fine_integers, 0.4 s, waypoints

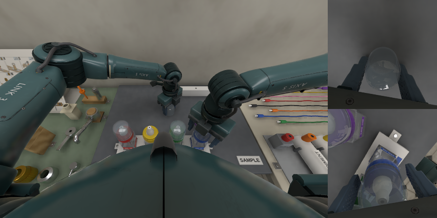R 281 -129 111, 0 0 -100, -71 -71 0, 78. L 461 -28 24, 1 -1 -100, 70 -71 1, 50. Base. Head 0 52. Camera 105 0 482, 62 0 -79, 0 -100 0
28115,-12887,11143,29028,-11985,-45,7763,46072,-2824,2382,29002,11895,54,5009,0,0,0,-8,9064

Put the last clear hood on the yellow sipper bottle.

27917,-13603,19906,29050,-12036,-76,7763,44290,-796,9166,28993,11891,47,4759,-22,5,1,-27,9052
